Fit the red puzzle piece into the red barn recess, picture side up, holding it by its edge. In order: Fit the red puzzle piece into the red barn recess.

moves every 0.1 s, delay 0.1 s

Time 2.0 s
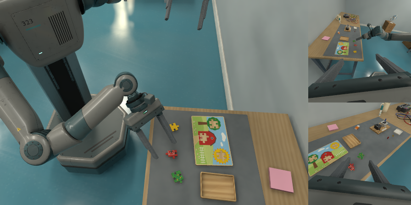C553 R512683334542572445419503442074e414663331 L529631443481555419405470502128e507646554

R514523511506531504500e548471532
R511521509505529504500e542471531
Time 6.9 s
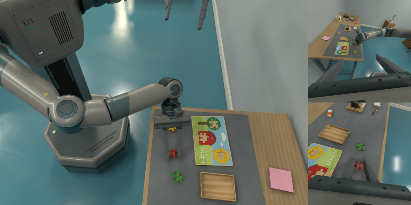C553 R520701335509579439401500485035e435640343 L529631443481555419405470502128e507646554

R516477509501473500500
R524479514501467500500
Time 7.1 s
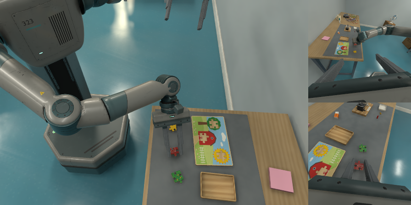C553 R522697337517579441404500472035e434636339 L529631443480555419405470502128e507646554

R531482518500464500500
R537487523500462499500
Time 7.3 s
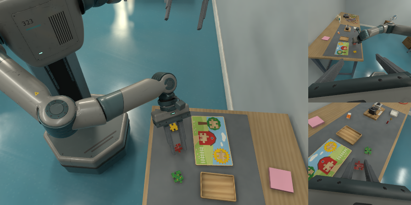C553 R527694339529579446412500453035e433633336 L529631443481555419405470502128e507646554

R541492525500462499500
R543496526501462499500
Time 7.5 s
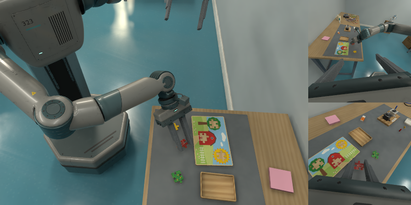C553 R534692343540579454425500434035e432631335 L529631443481555419405470502128e507646554

R543500526501462499500
R540504525500461499500
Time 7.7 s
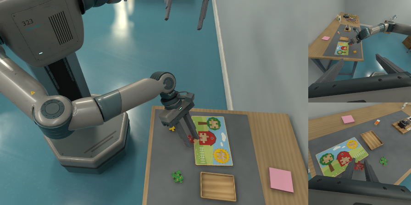C553 R542692348549580464441500419035e432631335 L529631443481555419405470502128e507646554

R537508525500461499500
R530510521500464499500e501513505
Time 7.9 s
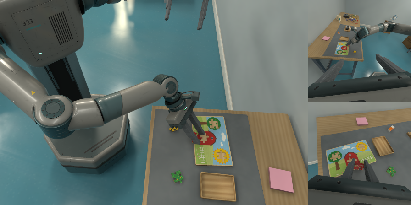C553 R548694352555580476461499408035e432632335 L529631443481555419405470502128e507646554

R523511516501468499500
R514510511501474499500
